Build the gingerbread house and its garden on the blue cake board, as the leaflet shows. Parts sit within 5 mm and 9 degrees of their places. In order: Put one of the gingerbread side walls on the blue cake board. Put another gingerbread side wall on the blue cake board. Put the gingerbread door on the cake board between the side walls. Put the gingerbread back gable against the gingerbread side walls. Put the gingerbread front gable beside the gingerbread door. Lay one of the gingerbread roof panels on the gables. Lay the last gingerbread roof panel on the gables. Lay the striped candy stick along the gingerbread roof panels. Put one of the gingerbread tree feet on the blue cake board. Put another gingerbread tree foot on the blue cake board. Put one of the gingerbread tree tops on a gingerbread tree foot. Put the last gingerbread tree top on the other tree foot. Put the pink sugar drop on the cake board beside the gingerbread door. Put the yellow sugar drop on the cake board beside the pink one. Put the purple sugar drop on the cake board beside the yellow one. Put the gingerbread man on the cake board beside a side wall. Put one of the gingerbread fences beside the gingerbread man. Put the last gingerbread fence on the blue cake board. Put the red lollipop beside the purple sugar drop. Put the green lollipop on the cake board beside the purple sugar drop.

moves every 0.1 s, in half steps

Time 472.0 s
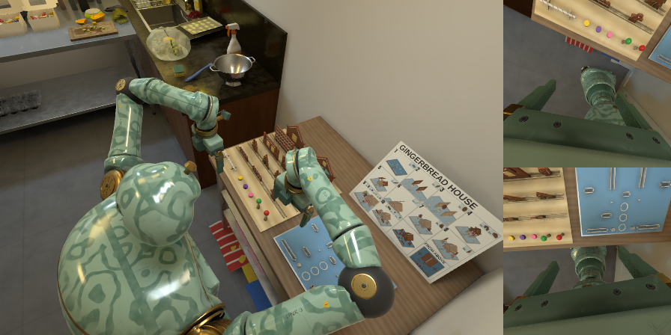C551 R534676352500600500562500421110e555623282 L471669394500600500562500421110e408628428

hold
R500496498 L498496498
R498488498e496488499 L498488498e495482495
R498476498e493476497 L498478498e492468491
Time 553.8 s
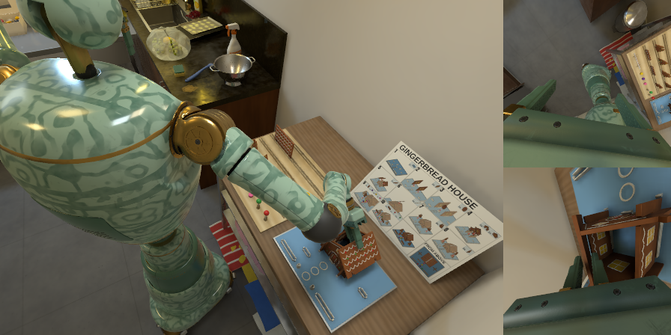C551 R595706336536564432469577556018e544633320 L393610460500600500596500472110e323562440

R484472532
R476470552506508501500
R470476565511518502482
R471490569515526505500
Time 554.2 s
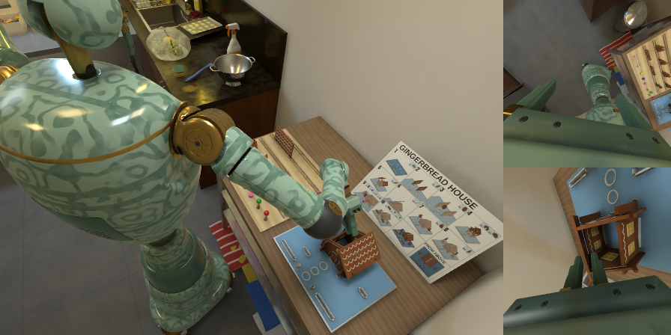C551 R590700346532567433472574561003e545634323 L393610460500600500596500472110e323562440

R473502567520530506500
R474508566522534508500e499528545
R473508567522534508500
R473508569522532506500e509504543
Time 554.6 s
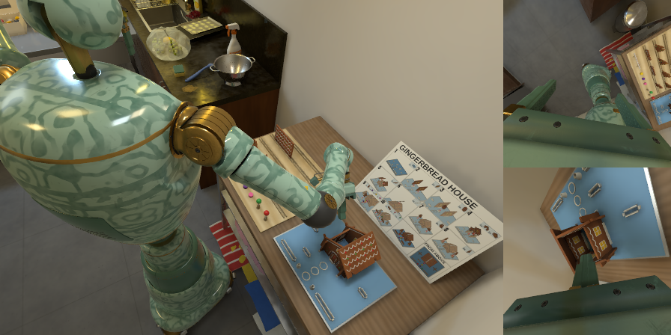C551 R584701361513578439485563577000e545640332 L393610460500600500596500472110e323562440

R473508569522532506500e510496541
R475508568522532506500
R475508568522532506500
R475508568522532506500
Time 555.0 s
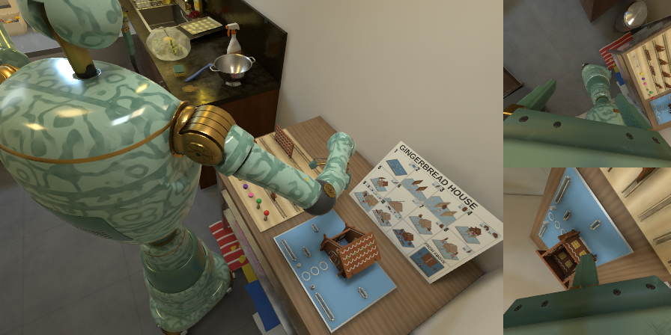C551 R579703376497587450503550587000e546640341 L393610460500600500596500472110e323562440

R475506570522532506500
R475506570522532506500
R476506572524532507500
R476506572524532505500
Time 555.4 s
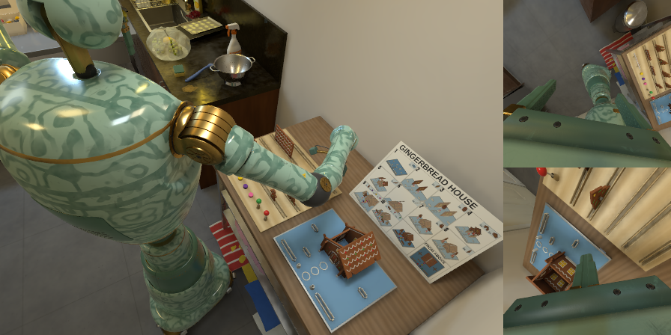C551 R574705391483593467522536591000e545643349 L393610460500600500596500472110e323562440

R475506570522532506500e487520527
R477504570522532506500
R478506572522532506500
R478504574524532505500
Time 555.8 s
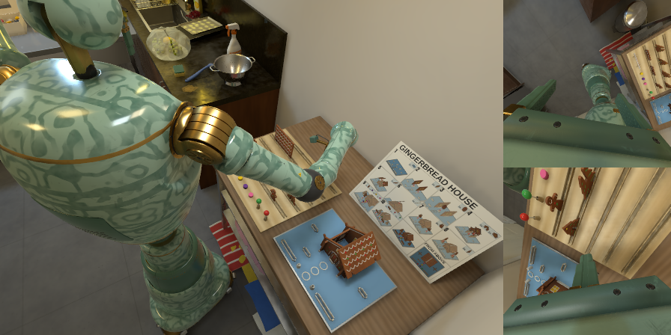C551 R569706406473595487542524588000e543647355 L393610460500600500596500472110e323562440

R478504574524532505500
R478504572522534506500
R478504572522532506500
R480504571522532506500
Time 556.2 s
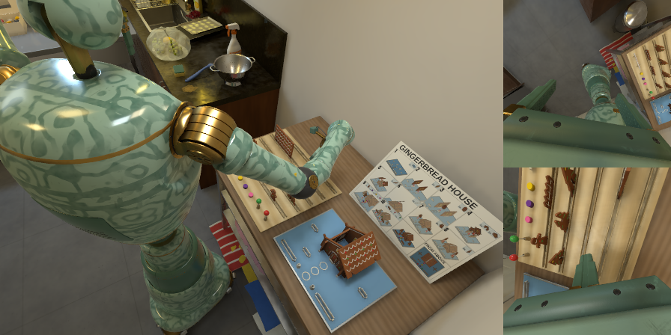C551 R565707422468594510561513578000e539650359 L393610460500600500596500472110e323562440

R480504573524532505500
R480502573524532505500
R482502571522532506500e471526516
R482502571522532506500e469526516
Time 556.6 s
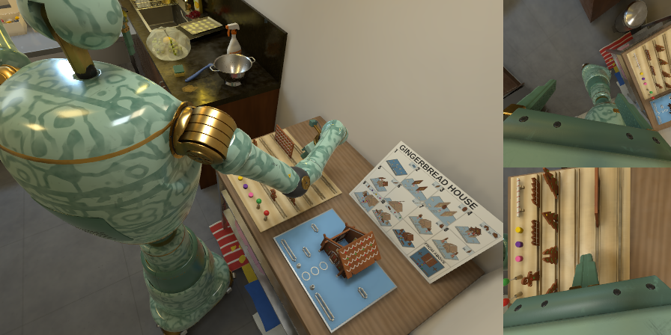C551 R561708438469590532578505563000e535654363 L393610460500600500596500472110e323562440

R481504569522532506518e468524515
R485512556517524503500
R486520542511514502500
R492516522
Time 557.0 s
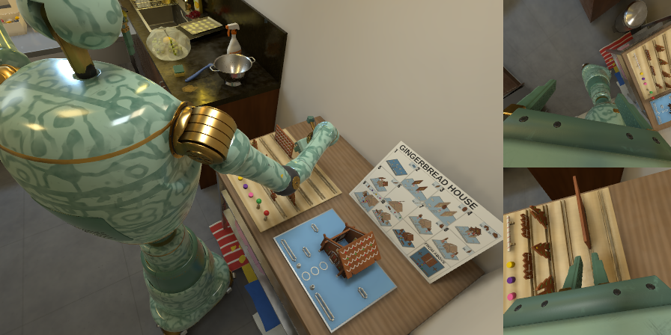C551 R558710450473584547587501548018e529658367 L393610460500600500596500472110e323562440

R496506509502502500500
R500502500
hold
R500500498
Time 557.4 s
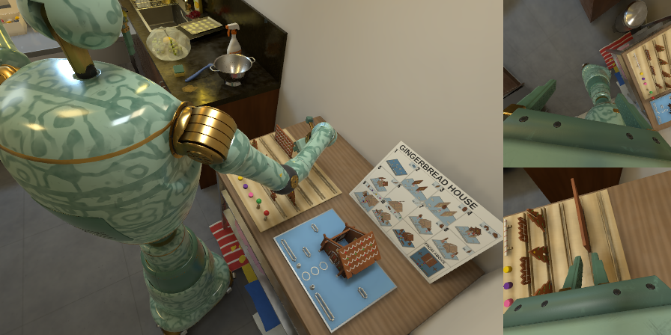C551 R558711451474584548588500548018e529658368 L393610460500600500596500472110e323562440

hold
hold
R497512507500502498500
R495526513
R489534518
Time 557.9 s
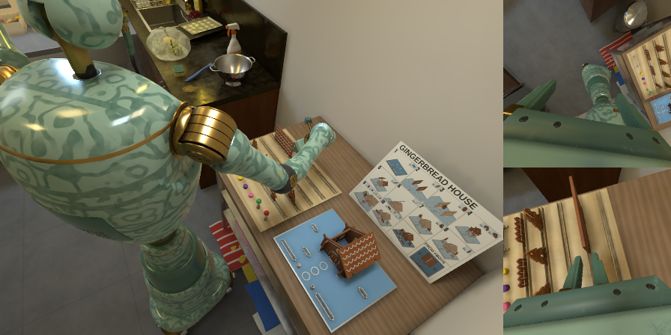C551 R557714453475584548588500547018e528659369 L393610460500600500596500472110e323562440

R488536521
R488534521
R489532518
R493524514
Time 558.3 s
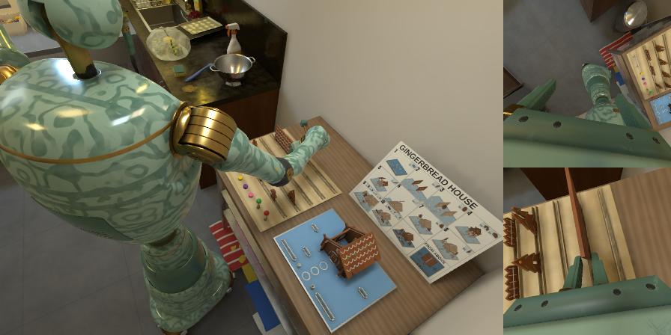C551 R555722457474584548588500547018e525658375 L393610460500600500596500472110e323562440

R496516509
R497508505
hold
hold
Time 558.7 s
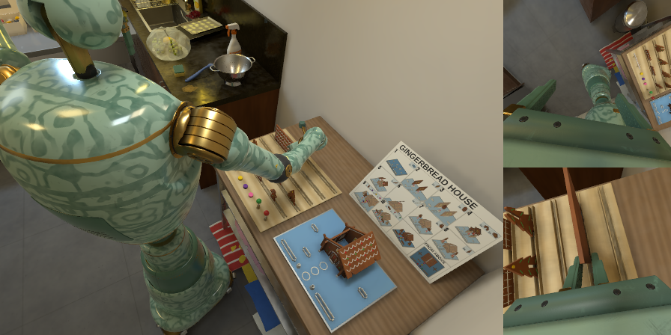C551 R554724458475584548588500547018e525658378 L393610460500600500596500472110e323562440

R502500498502500498489
hold
R500498498500500500500
R500498500
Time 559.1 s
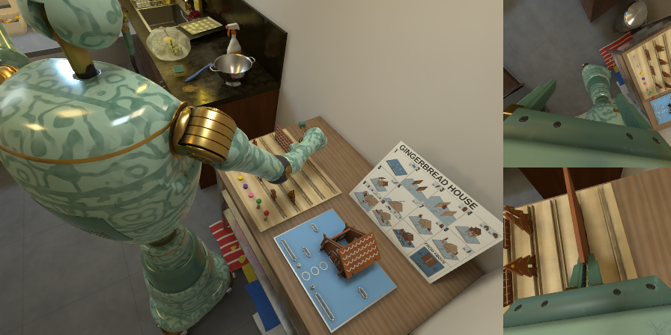C551 R554724458475584548588499547006e525658377 L393610460500600500596500472110e323562440

hold
hold
hold
R500486500
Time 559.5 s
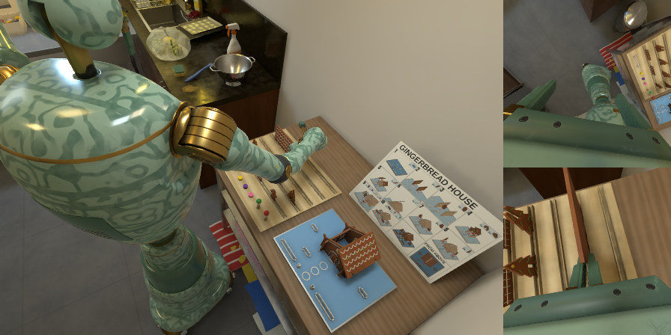C551 R554724458475584548588499547006e525658377 L393610460500600500596500472110e323562440

R500472500
R500464498
R500464498
R498476498
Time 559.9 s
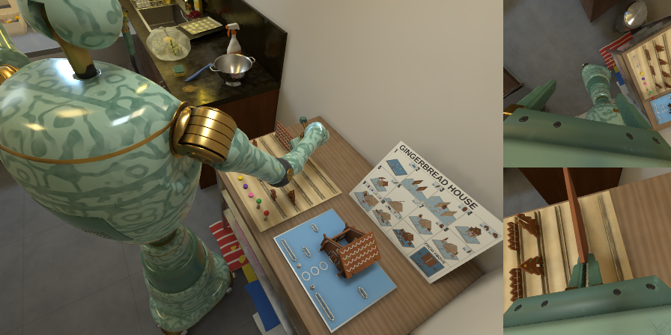C551 R554717458475584548588499547006e526658374 L393610460500600500596500472110e323562440

hold
hold
hold
R502482487501506504500
R504468469504512507500
